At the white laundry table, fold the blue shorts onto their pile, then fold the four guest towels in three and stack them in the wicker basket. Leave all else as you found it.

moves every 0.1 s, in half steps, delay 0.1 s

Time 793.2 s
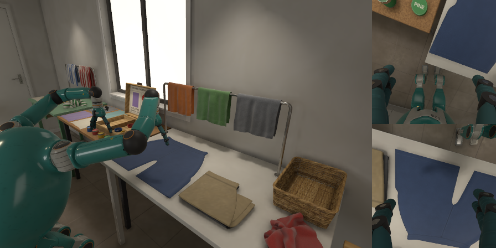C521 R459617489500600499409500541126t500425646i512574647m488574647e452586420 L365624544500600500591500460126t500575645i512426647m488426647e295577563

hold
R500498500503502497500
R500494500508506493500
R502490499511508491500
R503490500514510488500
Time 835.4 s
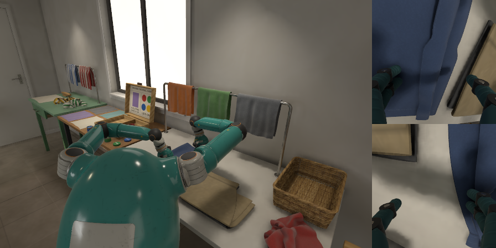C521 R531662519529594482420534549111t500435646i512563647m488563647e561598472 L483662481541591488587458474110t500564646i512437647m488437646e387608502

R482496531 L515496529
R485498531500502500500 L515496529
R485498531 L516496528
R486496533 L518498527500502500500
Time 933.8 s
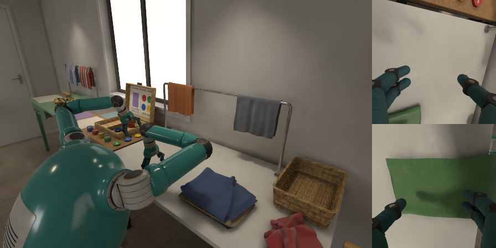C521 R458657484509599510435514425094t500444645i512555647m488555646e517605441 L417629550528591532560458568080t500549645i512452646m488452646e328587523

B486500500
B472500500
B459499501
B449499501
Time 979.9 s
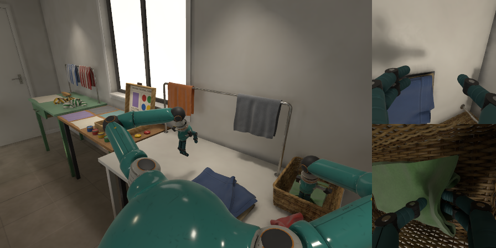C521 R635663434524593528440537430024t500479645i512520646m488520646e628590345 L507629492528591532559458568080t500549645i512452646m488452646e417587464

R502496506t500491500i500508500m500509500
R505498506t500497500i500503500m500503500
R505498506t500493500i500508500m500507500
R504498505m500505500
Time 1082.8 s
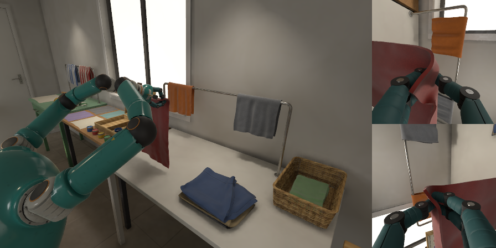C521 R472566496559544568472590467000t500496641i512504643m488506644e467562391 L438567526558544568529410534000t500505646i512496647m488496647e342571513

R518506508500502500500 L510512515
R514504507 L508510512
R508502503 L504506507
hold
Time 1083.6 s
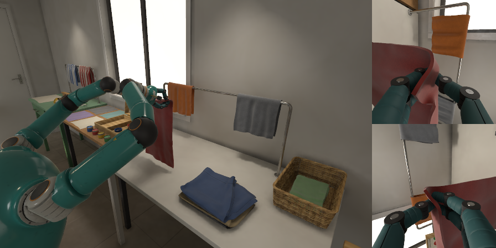C521 R475568499559544568471590467000t500496641i512504643m488507644e467564393 L441570529558544568529410534000t500505646i512496647m488496647e344573513

hold
hold
hold
hold
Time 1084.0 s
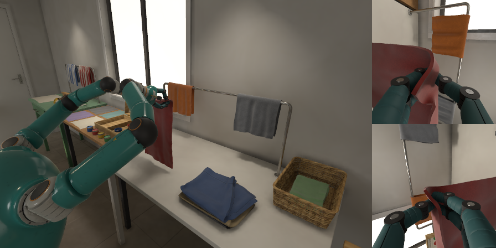C521 R475568499559544568471590467000t500496641i512504643m488507644e467564393 L441570529558544568529410534000t500505646i512496647m488496647e344573513

hold
hold
hold
hold
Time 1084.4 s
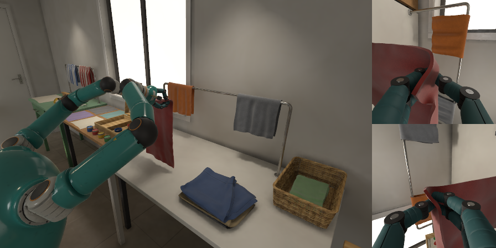C521 R475568499559544568471590467000t500496641i512504643m488507644e467564393 L441570529558544568529410534000t500505646i512496647m488496647e344573513

R498510494e501496492 L495514497
R492524488498500501500 L492526491
R487528485 L488530486498500501500
R483528480498500501500 L486530483
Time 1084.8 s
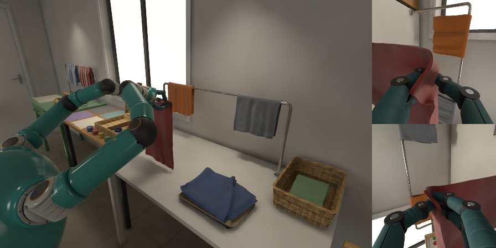C521 R474570498559544568471590466000t500496641i512504643m488507644e468564392 L441573528558544568529410534000t500505646i512496647m488496647e343574514

R479524476497500503500 L480526480497500503500
R478520471495500504500 L476522476495500504500e487496503
R474516467494500505500 L473518468494500505500
R470516465492500507500 L469516464492500507500
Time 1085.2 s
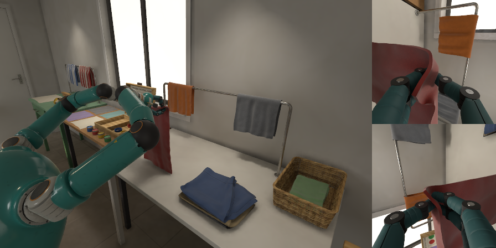C521 R470576493558546567470589465000t500496641i512504643m488506644e469565389 L437579523558547567530411535000t500505646i512496647m488496647e340575516

R469518464491500508500 L469518464491500508500
R470520465492500507500 L468520466491498508500
R471524467492500507500 L470524465492498507500
R473530465491500508500 L471528467492500507500
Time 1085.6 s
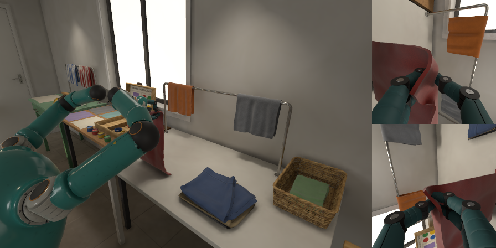C521 R463580486555553565466585460000t500496641i512504643m488506644e470564386 L430583515555553564535415540000t500505646i512496647m488496647e338575516

R474532467491500508500 L473532468491500508500
R473534468492500507500 L473534468491500508500
R474532470492500507500e499496490 L474534470492500507500
R474532470492500507500e499496490 L474532470492500507500
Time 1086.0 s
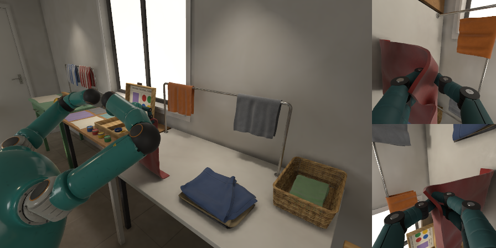C521 R457587478552559561462581455000t500496641i512504643m488506644e471565383 L424590508553559561539419545000t500505646i512496647m488496647e337576517

R474532470492500507500e501500492 L474532470492500507500
R475532471492500507500 L475530471494498508500e493486495
R478530474494500505500 L478530474495500507500e486478493
R478528474494500505500 L478528474494500505500e490488498
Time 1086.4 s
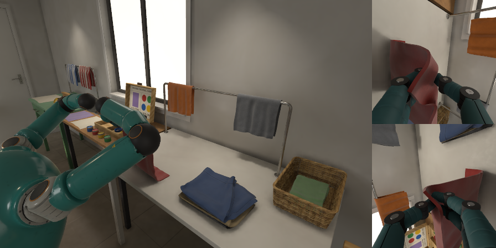C521 R451594471550565558458576451000t500496641i512504643m488506644e471564381 L418597501549565558542424549000t500505646i512496647m488496647e336575517

R479528476493500504500 L479528476494500505500
R482526479494500505500 L482526479494500505500
R484526482494500505500 L483526480494500505500
R487520485495500504500 L487520485495500504500e496494498
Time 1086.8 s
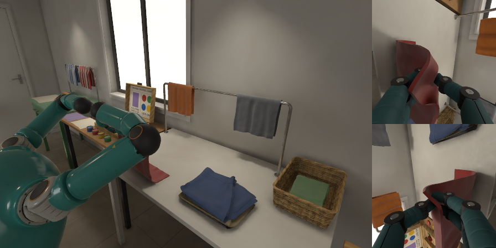C521 R446601466547569555456573448000t500496641i512504643m488506644e471565380 L413604496547569555545427552000t500505646i512496647m488496647e335574517

R491510489 L492512491e495490497
hold
R500500500
hold
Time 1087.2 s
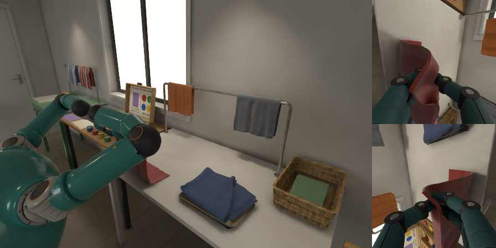C521 R444603464546570554454571446000t500496641i512504643m488506644e471565380 L411606493546570554546429553000t500505646i512496647m488496647e335573516

hold
hold
hold
hold
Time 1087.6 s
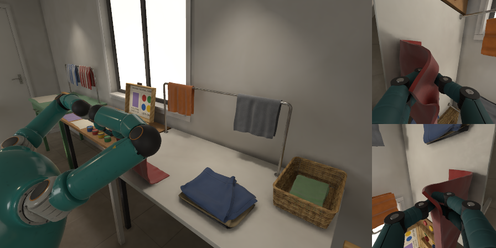C521 R444603464546570554454571446000t500496641i512504643m488506644e471565380 L411606493546570554546429553000t500505646i512496647m488496647e335573516

hold
hold
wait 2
R508504509 L506504510
R515508521498500501500 L515508521498498501500
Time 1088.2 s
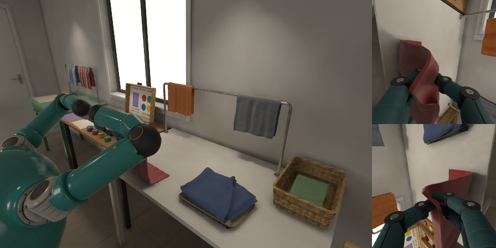C521 R445603464546570554454571446000t500496641i512504643m488506644e471565380 L412606494546570554546429553000t500505646i512496647m488496647e335573516

R518510527 L519510528
R519512528498502501500 L520512530498500501500
R520516530 L522514531
R522518531498500501500 L522516531498500501500
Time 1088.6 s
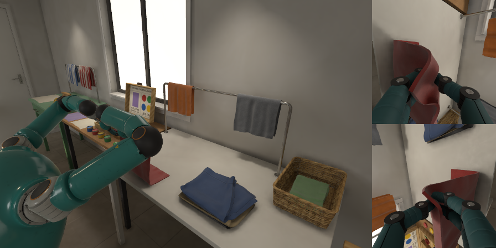C521 R448606470546572553453570446000t500496641i512504643m488506644e472567383 L416609499545572553547430554000t500505646i512496647m488496647e335576518

R523520530 L523520530
R523524527498500501500 L525524529498500501500
R523528527 L525528529
R525530526498500501500e503512510 L525530529498500501500
